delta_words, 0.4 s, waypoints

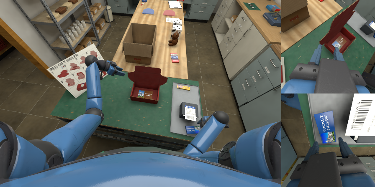R 432 791 198, 0 100 0, 1 0 100, 68. L -138 594 558, 65 70 30, 44 -2 -90, 42. Base. Head 0 58. Camera 849, 0 85 53, 100 0 0

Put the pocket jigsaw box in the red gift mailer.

R down 41 away 1 ccw 1 L right 0 B500500500
